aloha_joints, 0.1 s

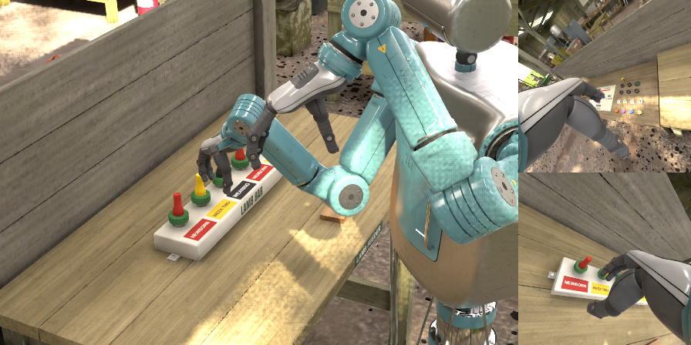R joints 34 -12 1 113 -53 -115 38, 472 -294 185, 0 0 -100, 35 -94 1, 58, tips 15 10 124, 24 83 125, 6 84 125. L joints 115 45 -54 100 81 -114 49, 458 250 530, 0 0 -100, -100 0 0, 96, tips 15 12 123, 21 -106 124, 4 -106 125. Torso joints 332. Base. Camera 764 1272 1087, -21 -85 -48, -97 25 -2
[2.008, 0.791, -0.939, 1.746, 1.408, -1.996, 0.851, 1.00, 0.015, 0.012, 0.123, 0.021, -0.106, 0.124, 0.004, -0.106, 0.125, 0.592, -0.203, 0.016, 1.975, -0.917, -2.005, 0.671, 0.61, 0.015, 0.010, 0.124, 0.024, 0.083, 0.125, 0.006, 0.084, 0.125, 0.332, 0.000, 0.000, 0.000]

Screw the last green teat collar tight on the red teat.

done
